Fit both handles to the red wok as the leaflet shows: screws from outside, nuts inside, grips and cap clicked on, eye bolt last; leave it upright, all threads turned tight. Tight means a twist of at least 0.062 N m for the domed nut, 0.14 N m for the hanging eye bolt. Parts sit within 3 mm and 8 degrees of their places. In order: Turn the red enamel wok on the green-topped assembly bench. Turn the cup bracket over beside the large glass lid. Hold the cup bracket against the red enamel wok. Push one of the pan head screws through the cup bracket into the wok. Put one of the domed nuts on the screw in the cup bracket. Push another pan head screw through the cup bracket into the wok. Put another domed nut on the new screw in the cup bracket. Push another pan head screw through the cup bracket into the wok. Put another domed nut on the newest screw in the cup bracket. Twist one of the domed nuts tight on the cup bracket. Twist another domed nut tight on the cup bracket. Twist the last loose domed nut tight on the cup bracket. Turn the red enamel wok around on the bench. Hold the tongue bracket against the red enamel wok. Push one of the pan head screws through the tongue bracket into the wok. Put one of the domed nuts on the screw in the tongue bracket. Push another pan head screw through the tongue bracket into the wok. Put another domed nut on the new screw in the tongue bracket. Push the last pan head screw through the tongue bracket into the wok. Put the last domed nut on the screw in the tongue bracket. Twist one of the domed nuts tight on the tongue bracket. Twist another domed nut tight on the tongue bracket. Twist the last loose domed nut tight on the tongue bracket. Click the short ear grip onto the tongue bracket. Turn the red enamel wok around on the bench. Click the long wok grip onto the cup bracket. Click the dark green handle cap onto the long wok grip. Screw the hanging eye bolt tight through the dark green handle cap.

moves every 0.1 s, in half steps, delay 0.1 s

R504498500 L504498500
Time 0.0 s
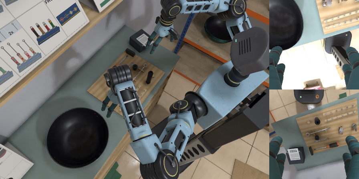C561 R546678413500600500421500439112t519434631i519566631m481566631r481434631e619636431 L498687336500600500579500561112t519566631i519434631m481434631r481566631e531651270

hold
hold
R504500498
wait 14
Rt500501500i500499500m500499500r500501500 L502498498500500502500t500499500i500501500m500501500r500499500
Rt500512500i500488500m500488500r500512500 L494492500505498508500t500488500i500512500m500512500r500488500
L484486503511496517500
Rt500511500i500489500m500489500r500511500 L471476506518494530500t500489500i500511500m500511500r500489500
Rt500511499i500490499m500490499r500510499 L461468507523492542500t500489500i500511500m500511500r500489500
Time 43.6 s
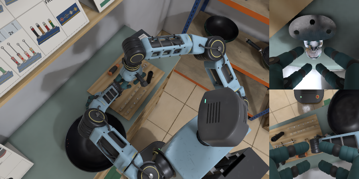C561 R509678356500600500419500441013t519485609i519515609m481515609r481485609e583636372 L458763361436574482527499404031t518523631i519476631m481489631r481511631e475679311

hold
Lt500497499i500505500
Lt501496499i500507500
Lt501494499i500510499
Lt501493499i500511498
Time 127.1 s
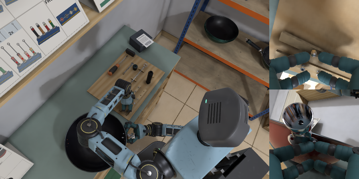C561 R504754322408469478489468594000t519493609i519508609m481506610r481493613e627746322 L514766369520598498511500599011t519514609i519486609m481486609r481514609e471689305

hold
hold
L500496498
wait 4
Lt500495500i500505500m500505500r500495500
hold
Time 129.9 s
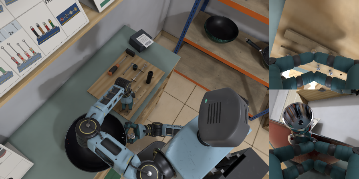C561 R504754322408469478489468594000t519493609i519508609m481506610r481493613e627746322 L514762369520598498511500599000t519506609i519492609m481494608r481506608e470687304

L502486498
hold
hold
hold
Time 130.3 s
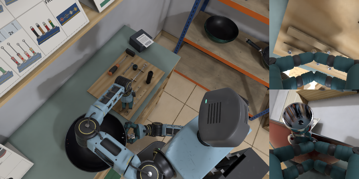C561 R504754321408469478489468594000t519493609i519508609m481506610r481493613e627746322 L514759369520598498511500599000t519506609i519492609m481494608r481506608e470686304

Li500506496m500502501r500498501
hold
Lm500503497r500497497
Lm500503497r500497497
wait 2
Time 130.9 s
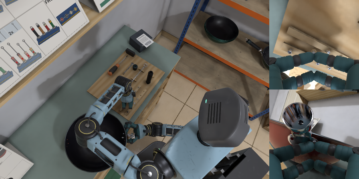C561 R504754322408469478489468594000t519493609i519508609m481506610r481493613e627746322 L514759369520598498511500599000t519506609i519492609m481494609r481506609e470686304

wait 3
L497492490494482498500
L494486479488464497500
L489474465476436496500
L486466453468416495500e480478472
L480458444460402495500
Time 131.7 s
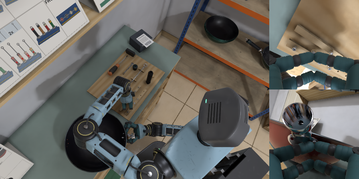C561 R504754322408469478489468594000t519493609i519508609m481506610r481493613e627746322 L513757366522597496495505600000t519506609i519492609m481494609r481506609e468685302

L481454442456396492500
L481452440454392492500
L481450442454392494500
L481450442452394494500
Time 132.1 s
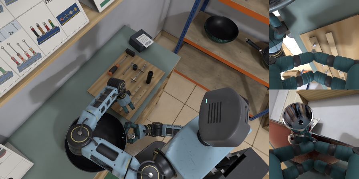C561 R504754322408469478489468594000t519493609i519508609m481506610r481493613e626746321 L510751357530595489444526578000t519506609i519492609m481494609r481506609e464681295

L481450442450396492500
L481452442448396492500
L481452442449398490500e481478434
L481456442447400490500
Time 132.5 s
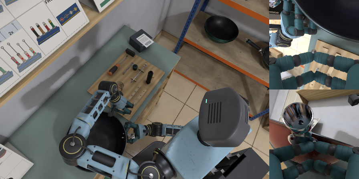C561 R504754321408469478489468594000t519493609i519508609m481506610r481493613e626746322 L507743348541590486413543526000t519506609i519492609m481494609r481506609e460678285

L481458442447400488500
L481464442445402487500
L481470442445404486500
L482478444443406483500
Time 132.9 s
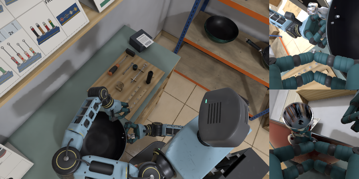C561 R504754321408469478489468594000t519493609i519508609m481506610r481493613e627746322 L504737340552585487416547472000t519506609i519492609m481494609r481506609e457675273

L482486444443408481500
L482498444441410479500
L482510444442412477500
L482528444440414473500
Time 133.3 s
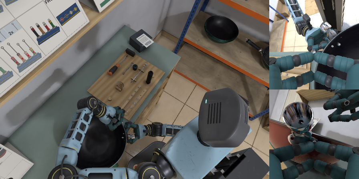C561 R504754321408469478489468594000t519493609i519508609m481506610r481493613e627746322 L501733331566575495455534417000t519506609i519492609m481494609r481506609e457676259

L484546447440418471500
L484570447440420469500
L488588451442426469500
L497586460454442474500
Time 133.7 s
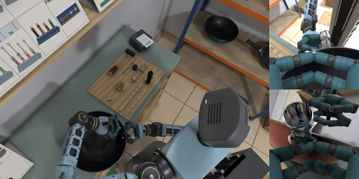C561 R504754321408469478489468594000t519493609i519508609m481506610r481493613e627746322 L498738323576565504497510401000t519506609i519492609m481494609r481506609e459680247

L510572473465460481500e501508492
L519546488481478490500e500502502
L522526498e498498506
Le498498506
